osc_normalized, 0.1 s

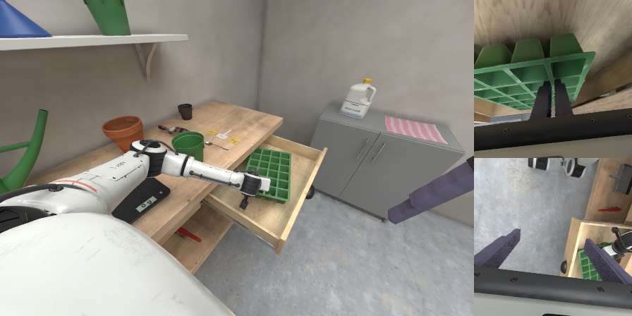R 400 -145 384, 0 21 -98, 0 98 21, 128. L 614 281 75, 69 27 -67, -34 94 3, 7. Head 35 39. Camera 140 50 625, 63 45 -63, 58 -81 0

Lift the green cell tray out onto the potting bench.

[0.000, 0.000, 0.000, 0.000, 0.000, 0.000, -1.00, -0.014, -0.009, 0.024, 0.004, 0.023, -0.089, 1.00, 0.000, 0.000]
